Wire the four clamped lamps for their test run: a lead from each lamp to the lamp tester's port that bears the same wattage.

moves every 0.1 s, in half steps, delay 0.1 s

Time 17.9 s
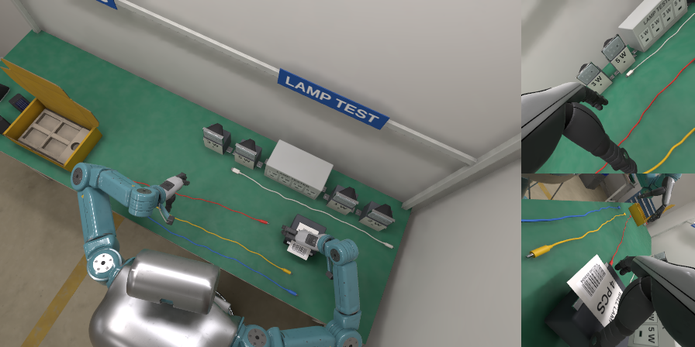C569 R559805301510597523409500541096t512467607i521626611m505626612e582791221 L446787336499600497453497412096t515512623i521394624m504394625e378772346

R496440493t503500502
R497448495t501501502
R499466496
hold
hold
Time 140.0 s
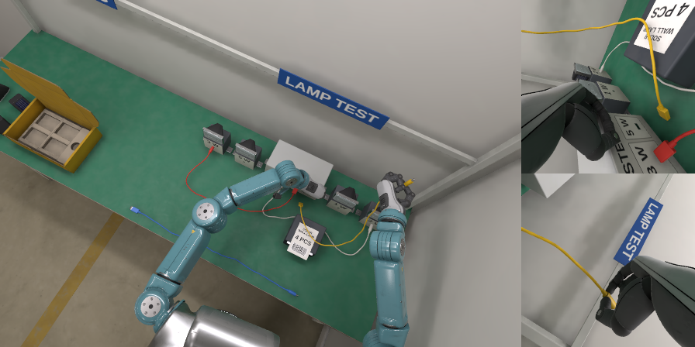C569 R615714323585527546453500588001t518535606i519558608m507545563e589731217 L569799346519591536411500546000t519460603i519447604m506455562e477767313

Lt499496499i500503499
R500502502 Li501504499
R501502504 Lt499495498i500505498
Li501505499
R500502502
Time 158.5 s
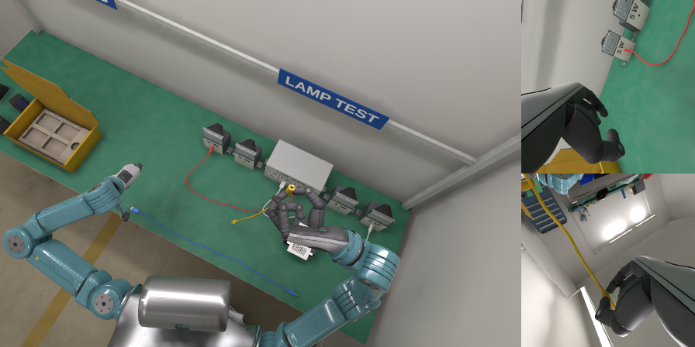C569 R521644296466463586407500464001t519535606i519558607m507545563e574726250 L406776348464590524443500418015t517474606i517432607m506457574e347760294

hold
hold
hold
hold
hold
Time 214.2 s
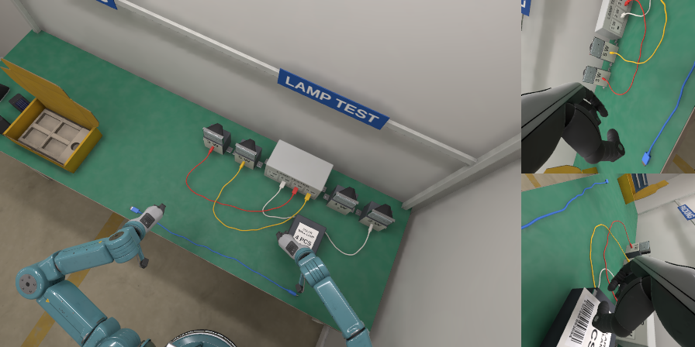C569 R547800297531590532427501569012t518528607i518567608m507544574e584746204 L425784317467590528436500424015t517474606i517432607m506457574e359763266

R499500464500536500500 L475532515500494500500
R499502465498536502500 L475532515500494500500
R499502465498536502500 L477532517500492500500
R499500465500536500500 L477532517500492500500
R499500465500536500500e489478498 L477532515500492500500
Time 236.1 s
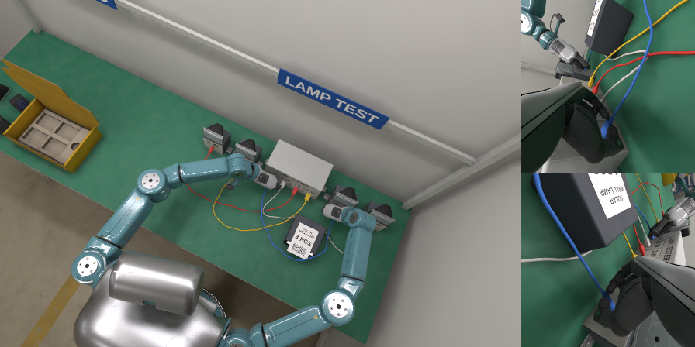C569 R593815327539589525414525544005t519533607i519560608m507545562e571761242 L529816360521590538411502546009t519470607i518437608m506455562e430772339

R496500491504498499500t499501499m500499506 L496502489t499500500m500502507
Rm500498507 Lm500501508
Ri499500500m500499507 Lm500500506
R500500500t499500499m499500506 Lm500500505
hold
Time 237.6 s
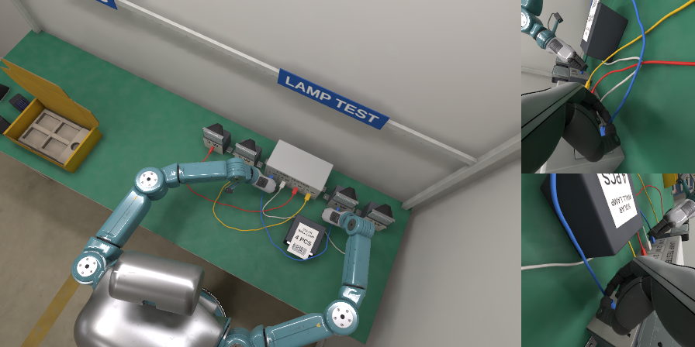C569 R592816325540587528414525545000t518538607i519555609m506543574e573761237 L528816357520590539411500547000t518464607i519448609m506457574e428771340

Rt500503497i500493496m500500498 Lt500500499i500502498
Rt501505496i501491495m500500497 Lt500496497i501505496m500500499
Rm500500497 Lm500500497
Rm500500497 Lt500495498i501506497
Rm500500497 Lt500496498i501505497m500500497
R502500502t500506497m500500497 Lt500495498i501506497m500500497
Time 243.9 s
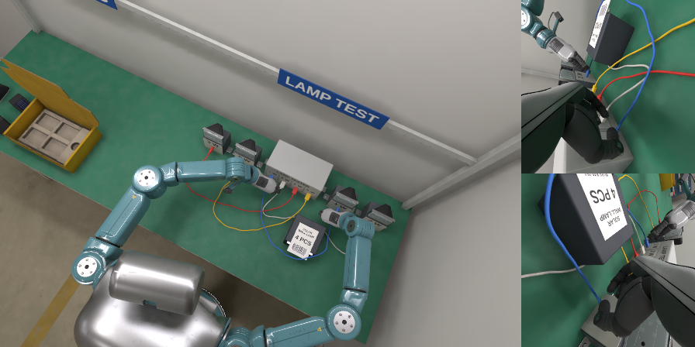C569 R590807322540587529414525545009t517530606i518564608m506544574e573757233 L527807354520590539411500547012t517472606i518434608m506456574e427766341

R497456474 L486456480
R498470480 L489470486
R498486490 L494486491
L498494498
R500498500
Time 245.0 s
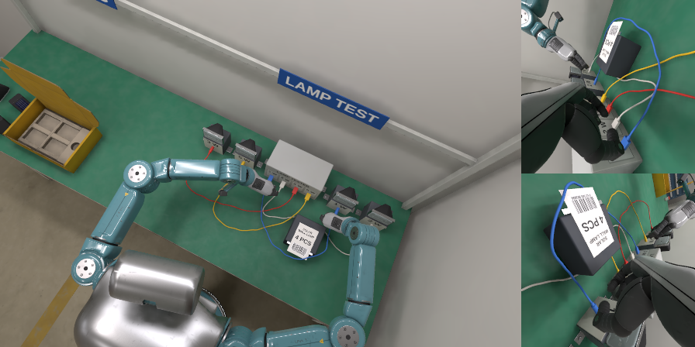C569 R587796314540587529414525545016t517525606i517569608m506544574e574754223 L523796347520590539412500547020t517477607i517429608m506456574e421758343

R469438439t497488508i498513509 L469436439i499490508
R466436435e497488444 L466434435i499494505e477448497
R469440439t499496503 L468438441t499503502e478450494
R473446448 L473448446t500501501e484458493
R480460461t501499501 L480462461t501501501
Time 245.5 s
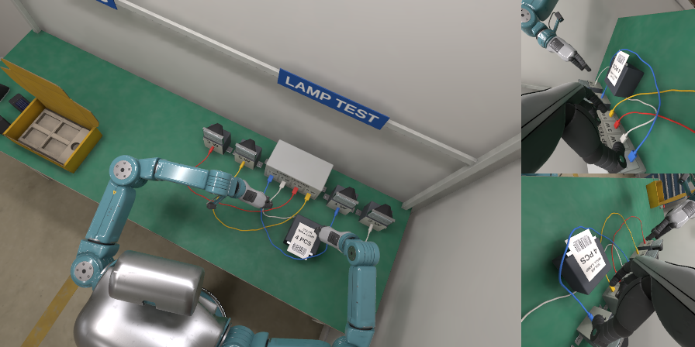C569 R579781299540587529414525545038t514511615i515584616m506544574e573752211 L515781332521590539411500547039t514490615i515416616m506456574e416748342

R487474474 L487474474t501500500
R493486487 L493484487
R497494496
R500500500 L500500500
hold
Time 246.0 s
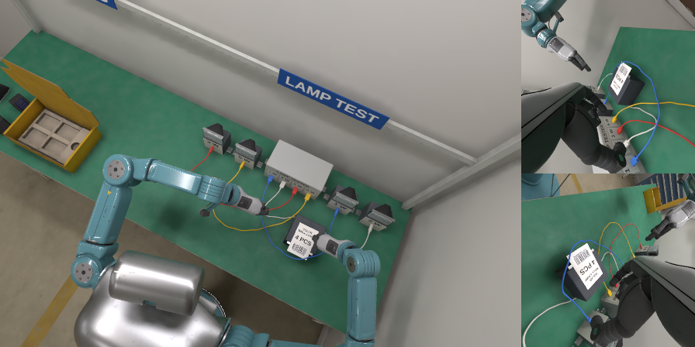C569 R576775293540587529414525545039t515510616i515584617m506544574e573752207 L512775326520590539411500546040t515491615i515415616m506456574e415743341

hold
hold
hold
hold
hold
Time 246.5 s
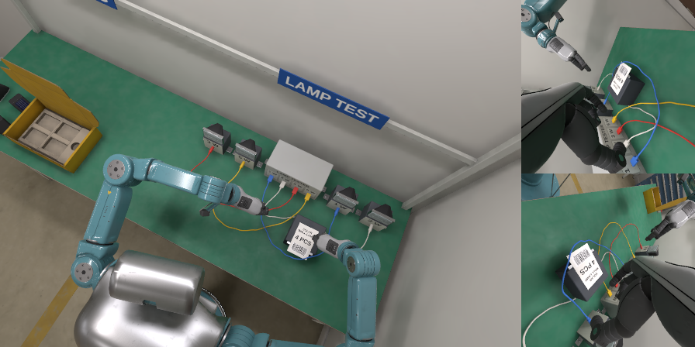C569 R576775293540587528414525545039t515510616i515584617m506544574e573752207 L512775326520590539411500547040t515491615i515415616m506456574e415743341

hold
hold
hold
hold
hold
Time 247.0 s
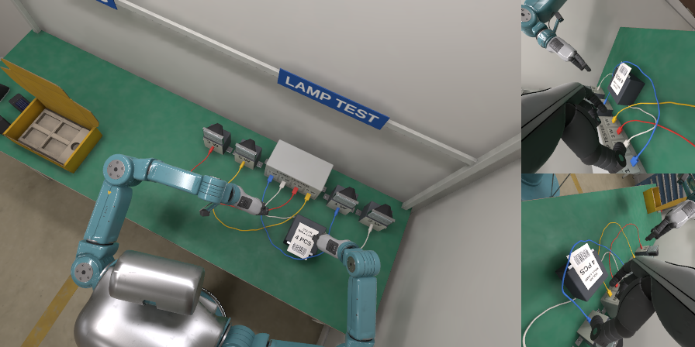C569 R576775293540587528414525545039t515510616i515584617m506544574e573752207 L512775326520590539411500547040t515491615i515415616m506456574e415743341

done
